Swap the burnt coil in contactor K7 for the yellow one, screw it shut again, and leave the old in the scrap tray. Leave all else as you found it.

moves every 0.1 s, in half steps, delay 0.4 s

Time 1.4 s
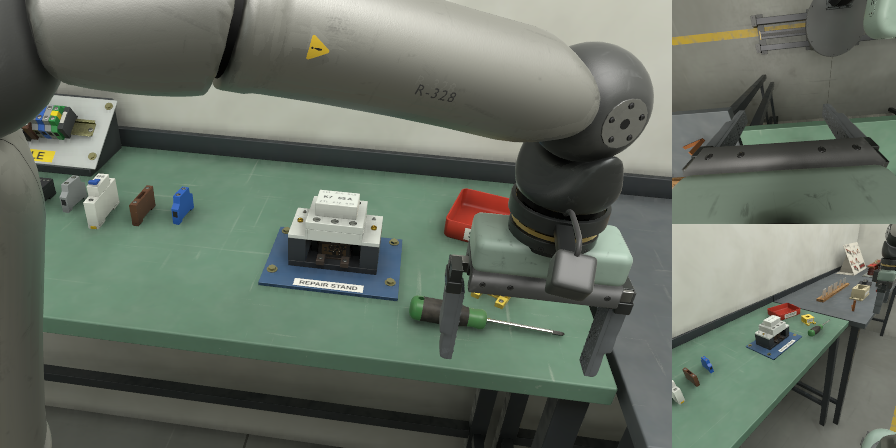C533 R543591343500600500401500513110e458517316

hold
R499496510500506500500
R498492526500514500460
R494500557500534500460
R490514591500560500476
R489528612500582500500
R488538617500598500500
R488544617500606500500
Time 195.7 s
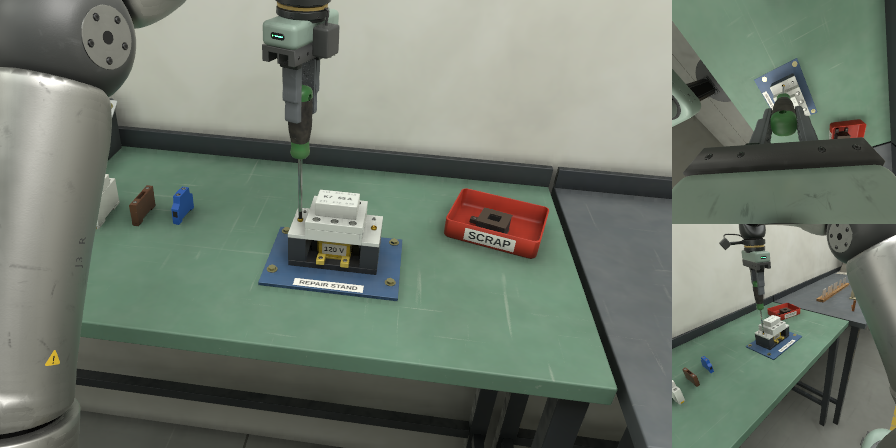C533 R491576438500600500541501591031e453529357

R499500499500382500500
R499500499499382501500
R500500497499382501500
R500498497500382500500
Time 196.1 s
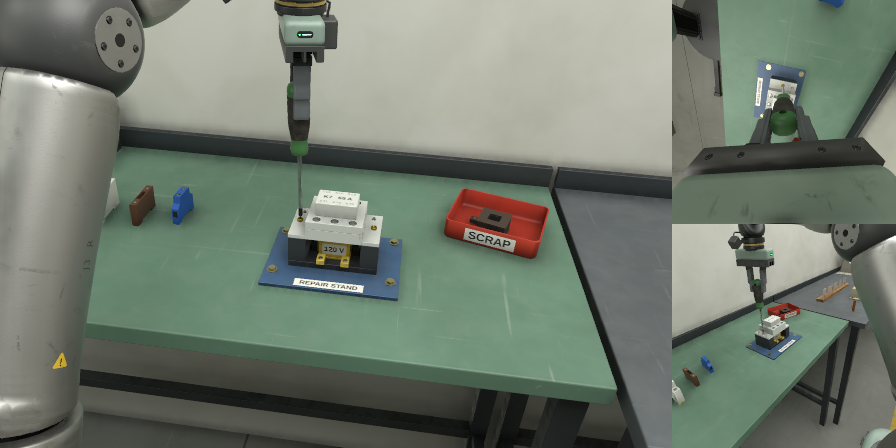C533 R490574438500600500463500593031e455528355

R501500499500382500500
R501500499500382500500
R501500499500382500500
R501500499500382500500
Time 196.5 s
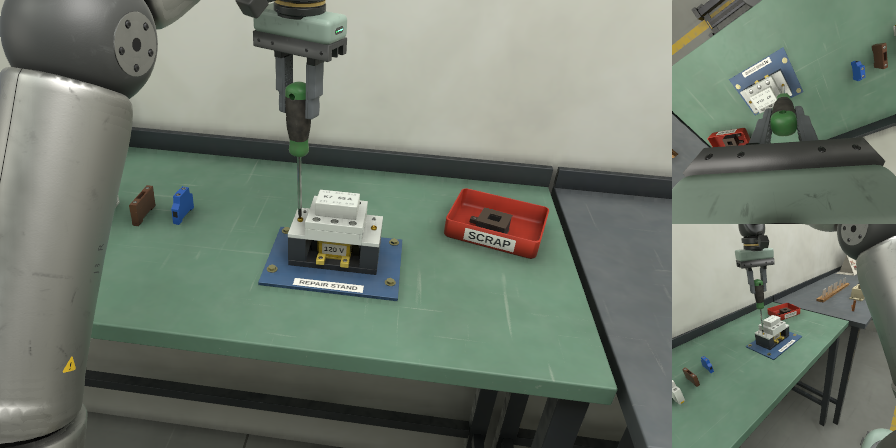C533 R490574437500600499404500529031e458528354

R501500499500382500500
R501500499500384500500
R503500500500382500500
R503500500499382501500
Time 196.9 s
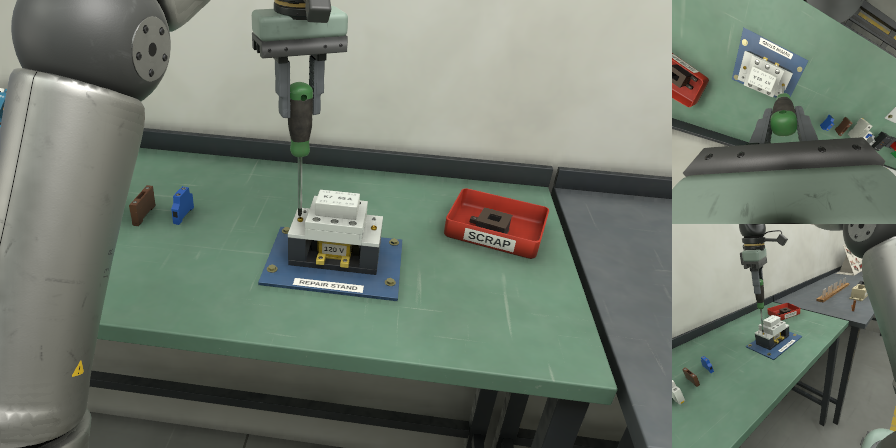C533 R490574437500600500418500443031e461528352

R501500501499382501500
R501498501501382501500
R501498501501382501500
R501500501500390500500
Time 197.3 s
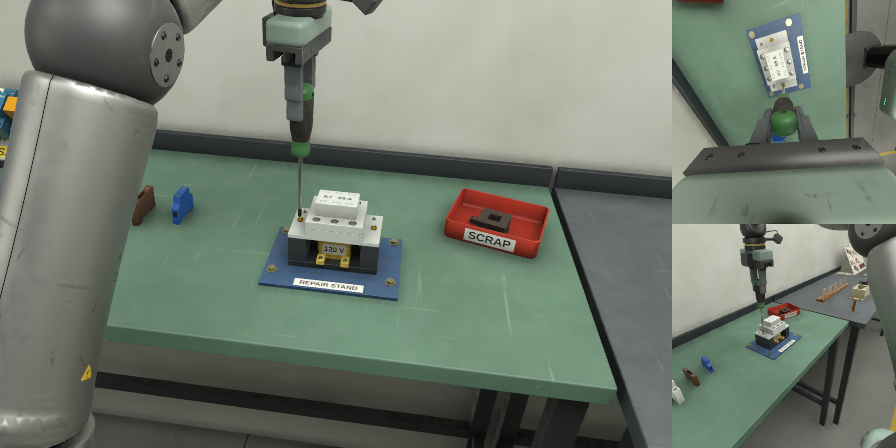C533 R491575437500600500493500400031e464528352

R500508503500432500500
R500516500500476500500
hold
hold
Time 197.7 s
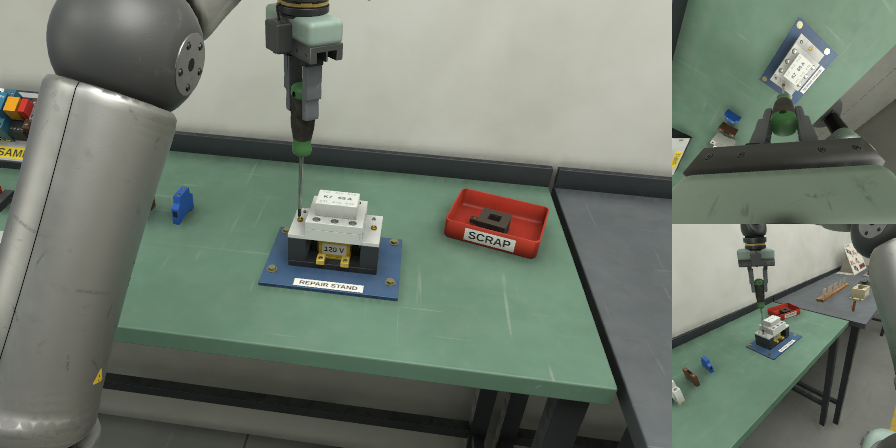C533 R491574437500600500573500431031e467529351

hold
R500508500499528501500
R500508500499560501500
R499508499500588500500
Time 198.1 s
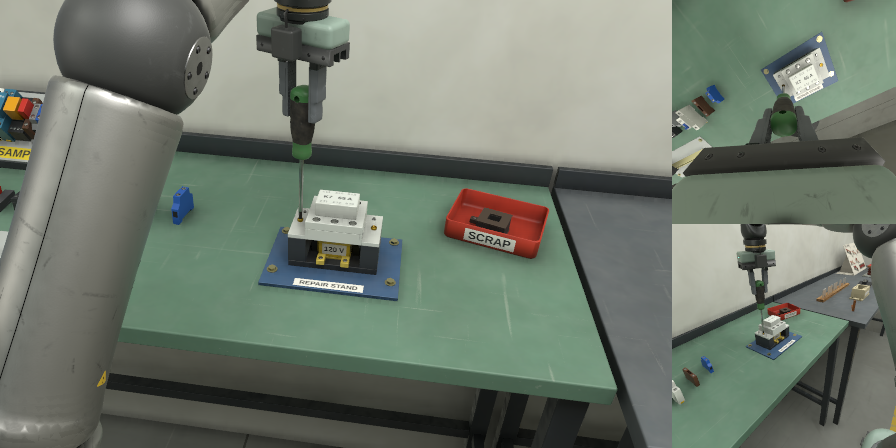C533 R491576437500600500585500448031e468529350

R497508497500610500500
R497508500500620500500
R497508500499620501500
R496508502499620501500
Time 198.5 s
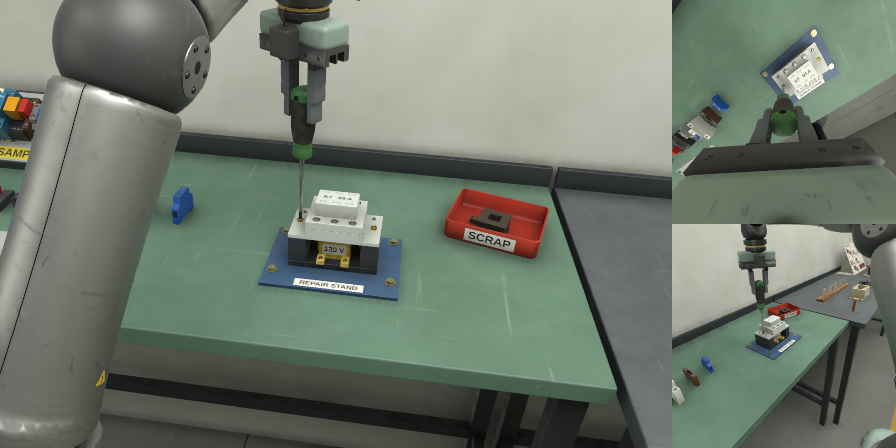C533 R491576437500600500566500425031e466528351

R497508500499620501500
R497508503499620501500
R497508503501620501500
R497508503500620500500
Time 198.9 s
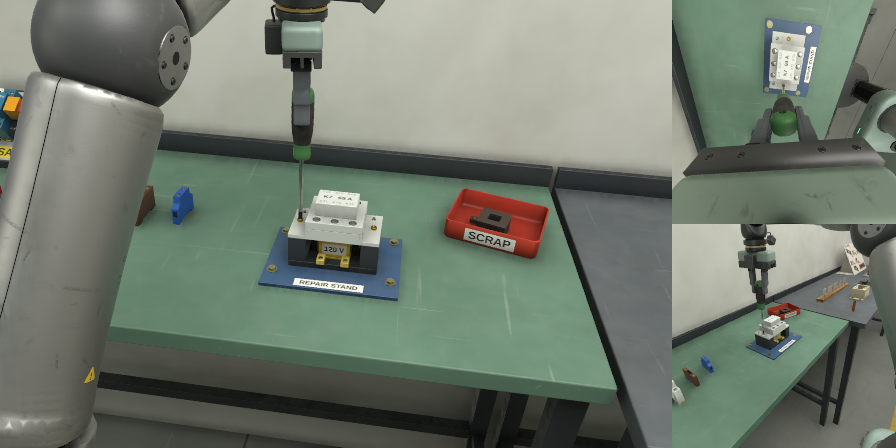C533 R491576437500600500485500401031e463528351

R497508503500622500500
R499508504501622501500
R499508504501620501500
R500508506500620500500
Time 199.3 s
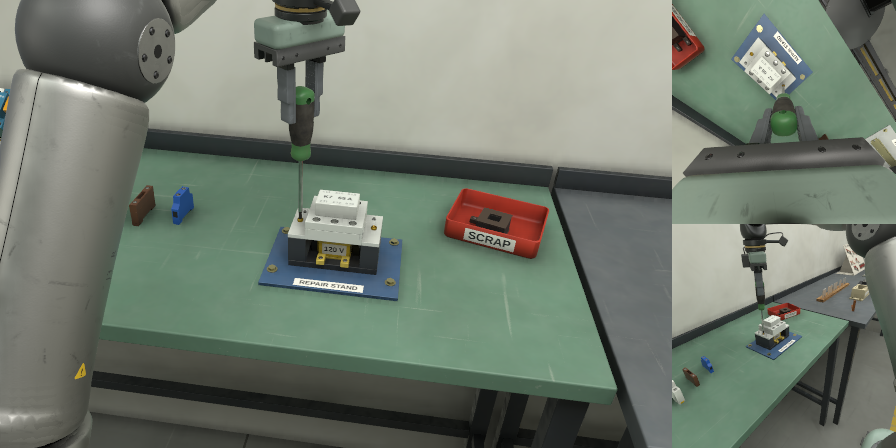C533 R490576437500600500413500450031e460528352

R500508506500620500500
R500508503501620499500
R502508504501620499500
R502508504500620500500
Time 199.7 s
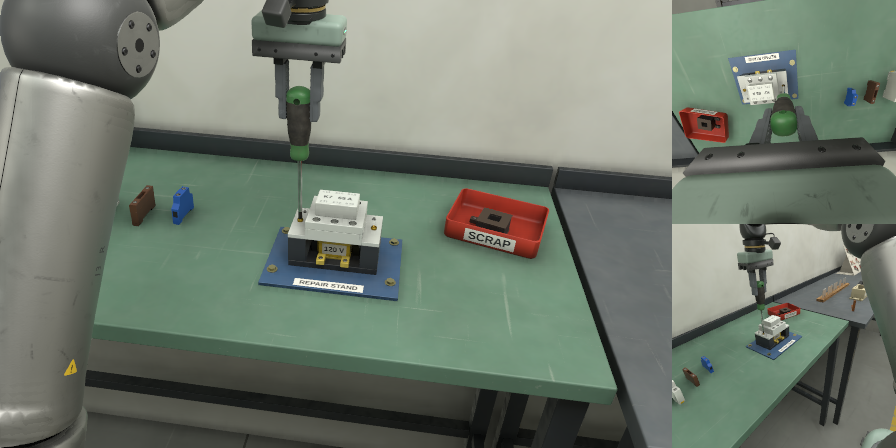C533 R490576437500600499407500537031e457528354

R503508503500622500500
R501508501501622499500
R501506501501608499500
R501500501500542500500
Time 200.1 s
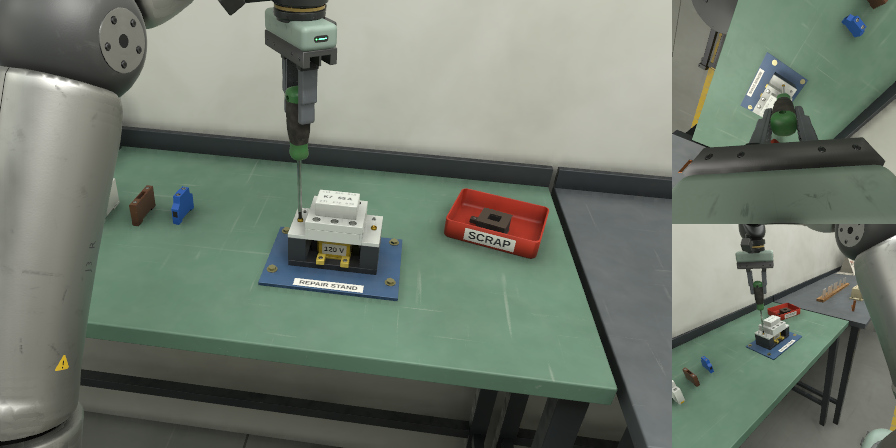C533 R490576438500600499470501595031e454529356

R501492501500470500500
R499490501500420500500
R497494500500394500500
R499500499500384500500
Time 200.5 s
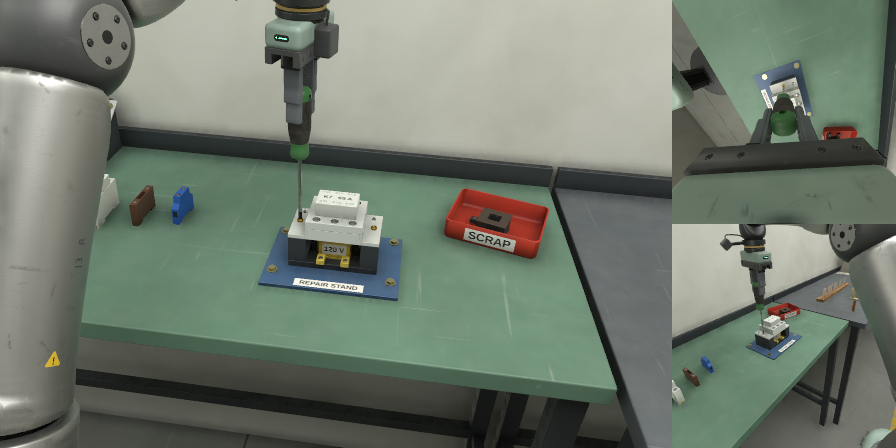C533 R491576438500600500547500588031e452529357

R499500499500382500500
R499498499500382500500
R499498499500382500500
R500500497500382500500
